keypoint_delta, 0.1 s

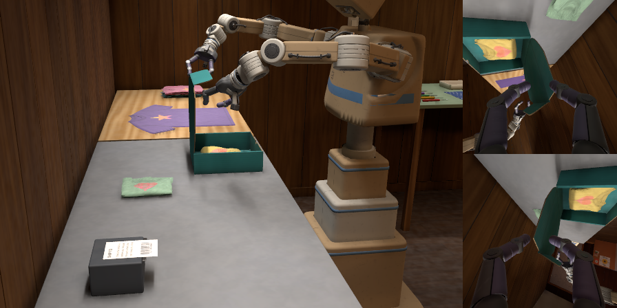R -136 340 2003, -32 58 -75, 94 27 -19, 31, tips 0 -24 146, 0 24 146. L -54 356 1577, -51 59 63, -86 -27 -44, 31, tips 0 24 146, 0 -24 147. Base. Camera 628, 0 32 95, 100 0 0

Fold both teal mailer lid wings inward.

R477503494494498502502501500t500500500i500500500 L466492497498499499497500500t500500500i500500500 B500500500
